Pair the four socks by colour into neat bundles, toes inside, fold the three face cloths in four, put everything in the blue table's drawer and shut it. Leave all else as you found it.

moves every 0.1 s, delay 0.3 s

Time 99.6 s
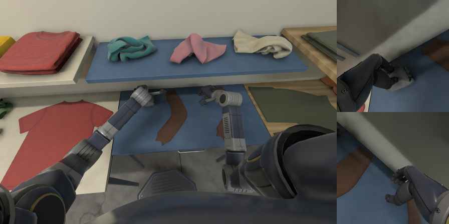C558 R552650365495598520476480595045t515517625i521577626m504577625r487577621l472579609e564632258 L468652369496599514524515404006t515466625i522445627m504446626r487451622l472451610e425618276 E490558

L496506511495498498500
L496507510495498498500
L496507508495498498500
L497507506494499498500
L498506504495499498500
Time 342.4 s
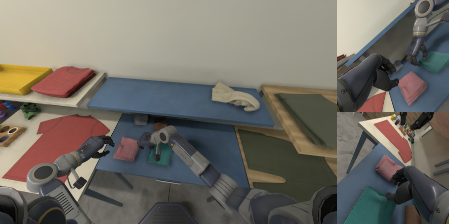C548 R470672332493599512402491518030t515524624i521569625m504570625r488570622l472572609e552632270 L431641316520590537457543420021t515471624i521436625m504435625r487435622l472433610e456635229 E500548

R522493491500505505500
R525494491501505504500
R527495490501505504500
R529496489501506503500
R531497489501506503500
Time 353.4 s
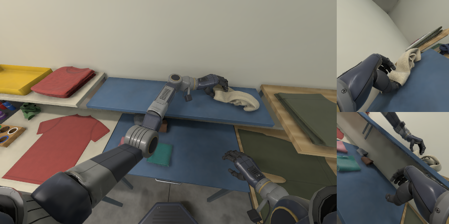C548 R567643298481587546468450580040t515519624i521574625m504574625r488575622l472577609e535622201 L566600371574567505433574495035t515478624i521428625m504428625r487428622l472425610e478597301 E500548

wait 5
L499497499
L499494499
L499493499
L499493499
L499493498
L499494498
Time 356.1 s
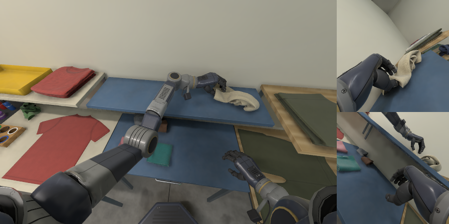C548 R567643298481587546468450580040t515519624i521574625m504574625r488575622l472577609e535622201 L565598370574567504433574496015t515470624i521440626m504440625r487442622l472438610e478597301 E500548

L497500499t500496500i500506499m500506500r500505500l500506499
Lt500495500i500507498m500506499l500505499
Lt500493499
Lt500490497i499506498
Lt502475490i498514494m501508495
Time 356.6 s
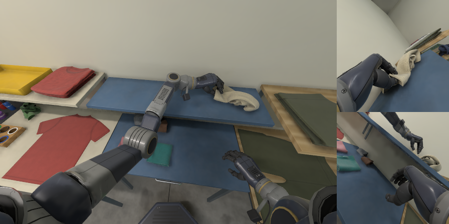C548 R567643298481587546468450580040t515519624i521574625m504574625r488575622l472577609e535622201 L563599370574567504433574496002t515465625i521448626m504449626r487452622l472448610e478598301 E500548

Lt504463481i497522490m502512493
Lt505460478i497524488m502513493
hold
Lt506463480m501506497
hold
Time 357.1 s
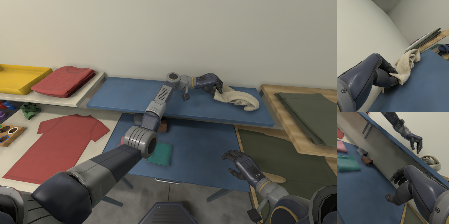C548 R567643298481587546468450580040t515519624i521574625m504574625r488575622l472577609e535622201 L563599370574567504433574496000t516463625i521449626m503453624r487453621l472451609e477598301 E500548

hold
hold
hold
L499496498501499500500
L498491498
L496485498500499501500
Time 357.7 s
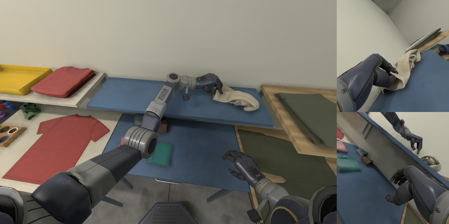C548 R567643298481587546468450580040t515519624i521574625m504574625r488575622l472577609e535622201 L563599370574567504433574496000t515460624i523448626m506458623r487453621l472451609e477598301 E500548

L493479498500499501500
L491475498500498501500
L489473497500498502500
L487474495500497503500
L485476494500497502500
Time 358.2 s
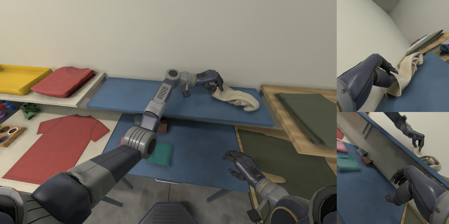C548 R567643298481587546468450580040t515519624i521574625m504574625r488575622l472577609e535622201 L562593370573568506433574495000t515460624i523448626m506458623r487453621l472451609e477598301 E500548

L483477492500496502500
L481477491500496503500
L479478489499496503500
L477479488499495503500m499505497
L476481488500494503500
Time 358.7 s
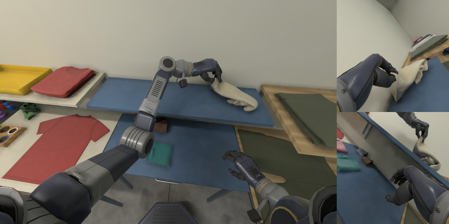C548 R567643298481587546468450580040t515519624i521574625m504574625r488575622l472577609e536622201 L556581368570570509430571491000t515460624i523448626m506458623r487453621l472451609e474599302 E500548

L476482487500495503500
L475485487499495502500
L475488488499495502500m501505497
L475491488499495502500
L476492489499495502500
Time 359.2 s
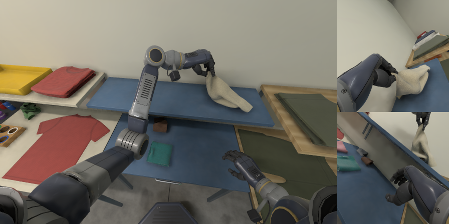C548 R567643298481587546468450580040t515519624i521574625m504574625r488575622l472577609e536622201 L542569362564575516427566483000t515459623i522448626m504458622r487453621l472451609e469602302 E500548

L476494489499495502500
L475494489500496502500
L474494488500496502500
L474494488499495502500
L474495489499495501500
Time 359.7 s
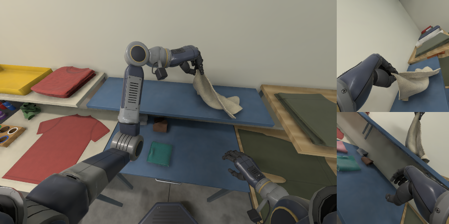C548 R567643299481587546468450580040t515519624i521574625m504574625r488575622l472577609e536622201 L529564357560577522427563474000t515459623i522448626m504459622r487453621l472451609e464605301 E500548

L474495489499495501500
L474495488499495502500
L473496488499495502500
L472496489500495501500
L472496488500495501500
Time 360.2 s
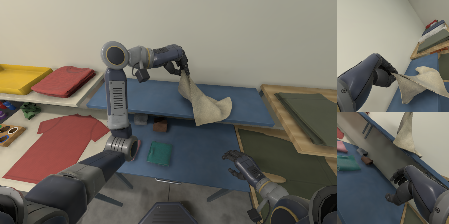C548 R567643299481587546468450580040t515519624i521574625m504574625r488575622l472577609e536622201 L515562351555579526428561467000t514459623i522448626m504458622r487453621l472451609e459607301 E500548

L472497488499495501500
L472497488499496501500
L472498488499496501500
L471498488499495501500
L473498489500495501500e484500501
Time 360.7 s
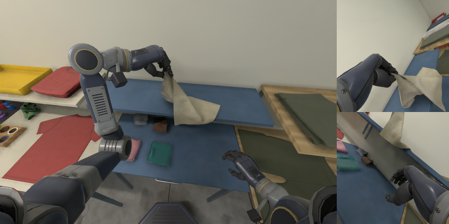C548 R567643299481587546468450580040t515519624i521574625m504574625r488575622l472577609e536622201 L499560345551580531431559459000t514459623i522448626m504458622r487453621l472451609e453608301 E500548

L477498490500496501500e479500500
L484499493e481500499
L490499496500499500500e487500498
L496500497500499500500e493500499
hold
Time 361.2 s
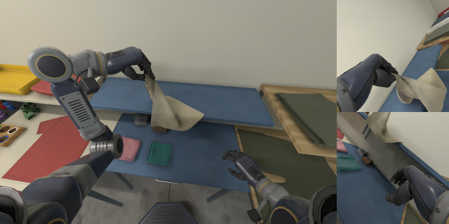C548 R567643299481587546468450580040t515519624i521574625m504574625r488575622l472577609e536622201 L484559340547581535434558453000t514458623i522448626m504458622r487453621l472451609e445608302 E500548

hold
hold
hold
hold
hold
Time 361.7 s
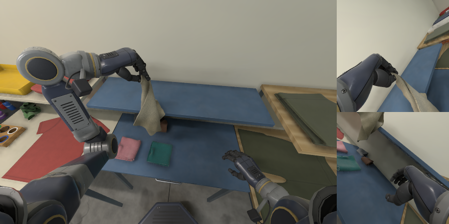C548 R567643299481587546468450580040t515519624i521574625m504574625r488575622l472577609e536622201 L482559339546581535434558452000t514458623i522448626m504458622r487453621l472451609e441608301 E500548

L501500499
hold
hold
hold
hold
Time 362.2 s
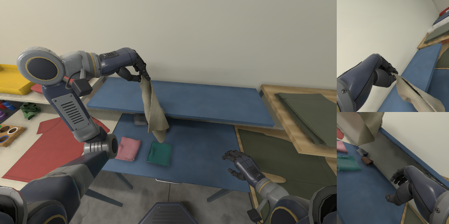C548 R567643299482587546468450580040t515519624i521574625m504574625r488575622l472577609e536622201 L482559339546581535434558452000t514458623i522448626m504458622r487453621l472451609e441608301 E500548

B499499499
B494493496
B485484490
B476473484
B468465479
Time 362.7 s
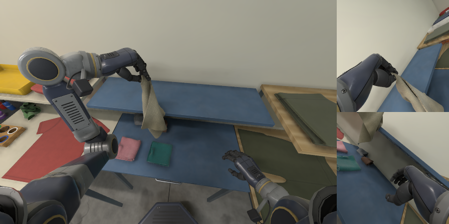C548 R567643299482587546468450580040t515519624i521574625m504574625r488575622l472577609e536622201 L482559339546581535434558452000t514458623i522448626m504458622r487453621l472451609e441608301 E500548

B463460476
B461458474
B462459474
B465463477
B472470482
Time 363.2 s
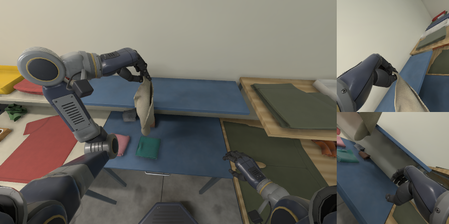C548 R568643298482587546468450580040t515519624i521574625m504574625r488575622l472577609e536622200 L483559338546581535434558452000t514458623i522448626m504458622r487453621l472451609e441608301 E500548

B480479487
B490489493
hold
L495501503
hold
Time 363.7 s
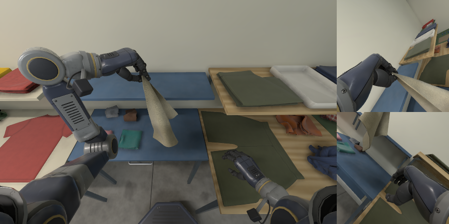C548 R566643299481586547468450580040t515519624i521574625m504574625r488575622l472577609e534622202 L482559339546582535434558452000t514458623i522448626m504458622r487453621l472451609e439608302 E500548

hold
hold
hold
hold
hold
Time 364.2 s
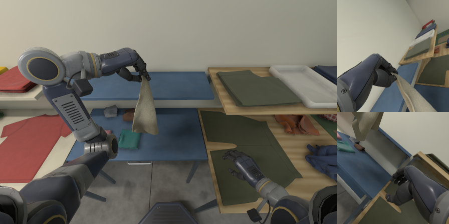C549 R567643298482587546468450580040t515519624i521574625m504574625r488575622l472577609e537622200 L482559339546581535435558451000t514458623i522448626m504458622r487453621l472451609e442608300 E500548

hold
hold
hold
hold
hold
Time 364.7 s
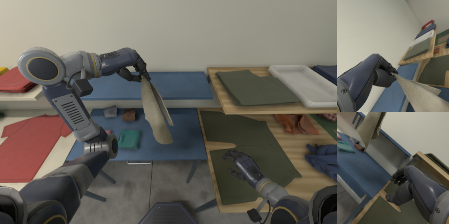C548 R567643299482587546468450580040t515519624i521574625m504574625r488575622l472577609e536622201 L482559339546581535434558452000t514458623i522448626m504458622r487453621l472451609e441608301 E500548

hold
hold
hold
hold
hold
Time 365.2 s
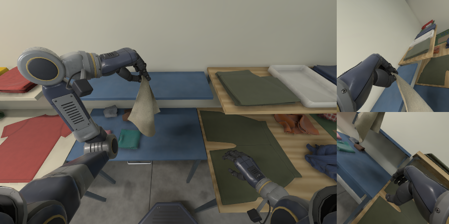C548 R567643299482587547468450580040t515519624i521574625m504574625r488575622l472577609e536622201 L482559339546581535434558452000t514458623i522448626m504458622r487453621l472451609e441608301 E500548

hold
hold
hold
hold
hold
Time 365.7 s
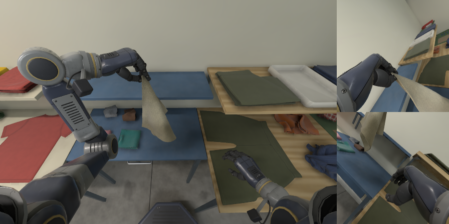C548 R567643299482587547468450580040t515519624i521574625m504574625r488575622l472577609e536622201 L482559339546581535434558452000t514458623i522448626m504458622r487453621l472451609e441608301 E500548

hold
hold
hold
hold
hold
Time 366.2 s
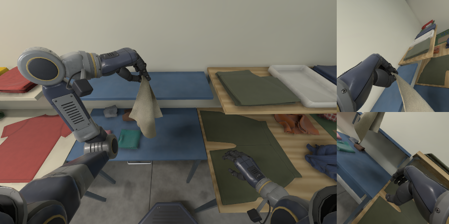C548 R567643299482587546468450580040t515519624i521574625m504574625r488575622l472577609e536622201 L482559339546581535434558452000t514458623i522448626m504458622r487453621l472451609e441608301 E500548

hold
hold
hold
hold
hold
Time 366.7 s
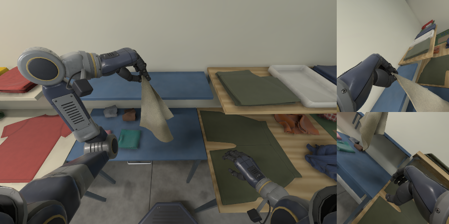C548 R567643299482587546468450580040t515519624i521574625m504574625r488575622l472577609e536622201 L482559339546581535434558452000t514458623i522448626m504458622r487453621l472451609e441608301 E500548

hold
hold
hold
hold
hold
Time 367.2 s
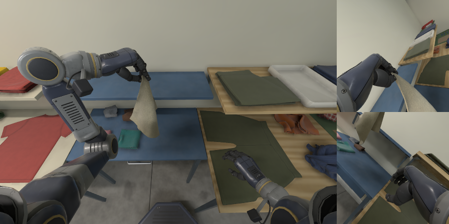C548 R567643299482587546468450580040t515519624i521574625m504574625r488575622l472577609e536622201 L482559339546581535434558452000t514458623i522448626m504458622r487453621l472451609e441608301 E500548

hold
hold
hold
hold
hold
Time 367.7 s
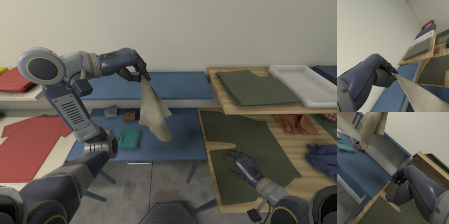C548 R567643299482587546468450580040t515519624i521574625m504574625r488575622l472577609e536622201 L482559339546581535434558452000t514458623i522448626m504458622r487453621l472451609e441608301 E500548

hold
hold
hold
hold
hold
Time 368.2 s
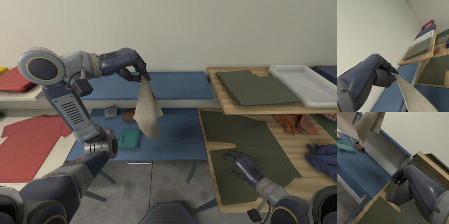C548 R567643299482587546468450580040t515519624i521574625m504574625r488575622l472577609e536622201 L482559339546581535434558452000t514458623i522448626m504458622r487453621l472451609e441608301 E500548

hold
hold
hold
hold
hold
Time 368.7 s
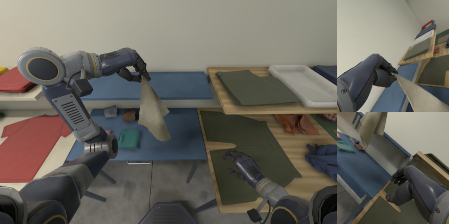C548 R567643299482587546468450580040t515519624i521574625m504574625r488575622l472577609e536622201 L482559339546581535434558452000t514458623i522448626m504458622r487453621l472451609e441608301 E500548

hold
hold
hold
hold
hold
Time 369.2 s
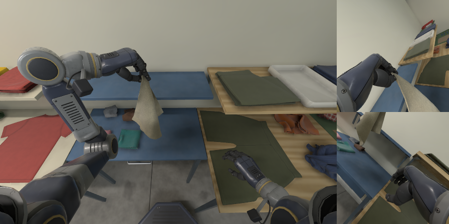C548 R567643299482587546468450580040t515519624i521574625m504574625r488575622l472577609e536622201 L482559339546581535434558452000t514458623i522448626m504458622r487453621l472451609e441608301 E500548

hold
hold
hold
hold
hold
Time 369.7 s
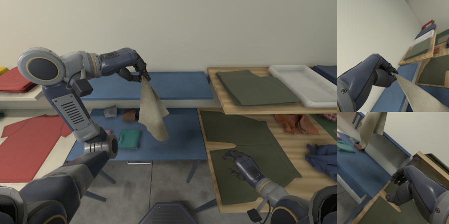C548 R567643299482587546468450580040t515519624i521574625m504574625r488575622l472577609e536622201 L482559339546581535434558452000t514458623i522448626m504458622r487453621l472451609e441608301 E500548

hold
hold
hold
hold
hold
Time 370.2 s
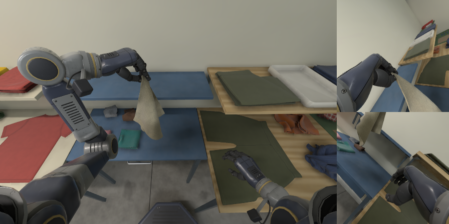C548 R567643299482587546468450580040t515519624i521574625m504574625r488575622l472577609e536622201 L482559339546581535434558452000t514458623i522448626m504458622r487453621l472451609e441608301 E500548

hold
hold
hold
hold
hold
